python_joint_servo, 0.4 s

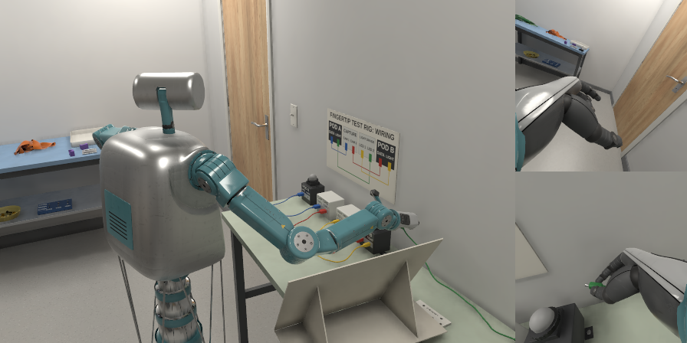R joints 27 45 1 73 53 -41 50, 616 -511 138, 58 50 -64, 65 -76 0, 1, tips 16 36 123, 16 59 125, 7 45 63. L joints 53 87 -119 137 -35 -96 -150, 317 452 114, 91 0 -42, 0 -100 0, 57, tips 15 2 124, 15 -96 125, 6 -44 74. Torso joints 336. Base. Camera -621 -1184 849, 62 70 -35, 74 -67 -4
right.servo_j([0.475, 0.791, 0.010, 1.273, 0.931, -0.717, 0.871])
right.gripper.move(0.001)
right.move_thumb(0.016, 0.036, 0.123)
right.move_index(0.016, 0.059, 0.125)
right.move_middle(0.007, 0.045, 0.063)
left.servo_j([0.919, 1.523, -2.077, 2.389, -0.617, -1.681, -2.626])
left.gripper.move(0.057)
left.move_thumb(0.015, 0.002, 0.124)
left.move_index(0.015, -0.096, 0.125)
left.move_middle(0.006, -0.044, 0.074)
torso.move(0.336)
base.move(0.000, 0.000, 0.000)

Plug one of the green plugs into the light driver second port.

right.servo_j([0.420, 0.875, 0.156, 1.484, 1.007, -0.825, 1.010])
right.gripper.move(0.000)
right.move_thumb(0.018, 0.061, 0.114)
right.move_index(0.020, 0.035, 0.114)
